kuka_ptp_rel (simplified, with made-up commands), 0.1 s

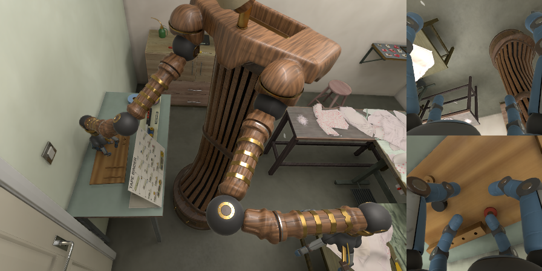R joints -12 65 120 81 -75 -65 -49, 514 -503 47, -17 9 -98, 86 -47 -19, 69, tips 0 -44 179, 45 0 179, 0 44 179, -45 0 179. L joints 15 83 87 126 -86 -97 20, 219 691 473, 0 0 -100, 94 -34 0, 195, tips 0 110 179, 110 0 179, 0 -110 179, -110 0 179. Torso joints 629. Base. Camera 734 451 1339, -48 -38 -79, -71 70 10

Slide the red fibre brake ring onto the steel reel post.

R: PTP_REL {A1 -0.17, A2 0.98, A3 0.62, A4 1.44, A5 0.34, A6 0.57, A7 0.39}
R: GRIP(52.1)
R: SET_thumb({thumb_x 0.0, thumb_y 4.7, thumb_z 0.0})
R: SET_index({index_x -5.1, index_y 0.0, index_z 0.0})
R: SET_middle({middle_x 0.0, middle_y -4.8, middle_z 0.0})
R: SET_ring({ring_x 4.7, ring_y 0.0, ring_z 0.0})
